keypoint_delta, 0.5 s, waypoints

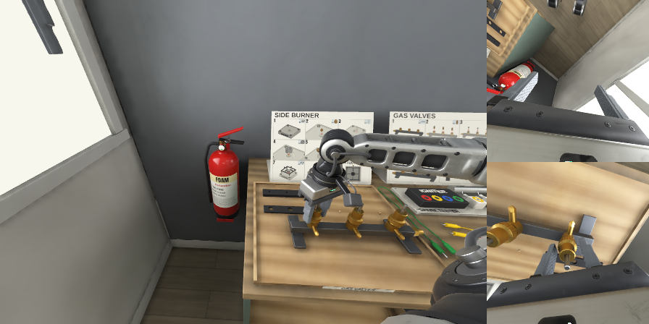R 196 371 327, 0 100 0, -91 0 -41, 44. L -287 -14 226, 0 100 0, -88 0 -48, 110. Base. Head -29 32. Camera 463, 0 52 85, 100 0 0

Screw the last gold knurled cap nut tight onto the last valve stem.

R500500500483500494519499507 L500500500 B500500500
